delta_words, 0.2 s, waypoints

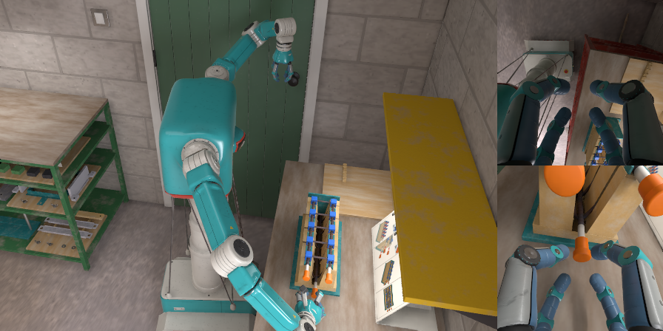R 222 1235 862, 30 43 85, 77 42 -48, 36, tips 0 -25 123, 25 0 123, 0 25 123, -24 0 123. L 149 874 1690, 0 100 0, 71 0 70, 34, tips 0 23 123, 24 0 123, 0 -24 123, -24 0 124. Base. Camera 1287, 1 62 78, 100 -1 0

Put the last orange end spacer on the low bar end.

R left 21 up 18 near 15 close 1t500500500i500500500m500500500r500500500 L right 0 close 1t500500500i500500500m500499500r500500500 B500500500
